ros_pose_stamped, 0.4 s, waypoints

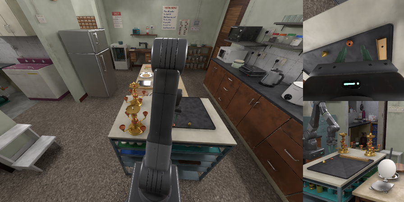R 467 -113 88, 0 0 -100, 23 97 0, 45. Base. Camera -82 6 679, 79 6 -61, 7 -100 0
pose: {position: {x: 0.4667, y: -0.1132, z: 0.0885}, orientation: {x: -0.115, y: -0.993, z: -0.001, w: 0.003}}
gripper: {position: 0.0447}
base: {forward: 0.0000, left: 0.0000, turn_left: 0.000}

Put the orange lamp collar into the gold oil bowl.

pose: {position: {x: 0.4709, y: -0.1342, z: 0.0725}, orientation: {x: -0.083, y: -0.997, z: 0.003, w: 0.001}}
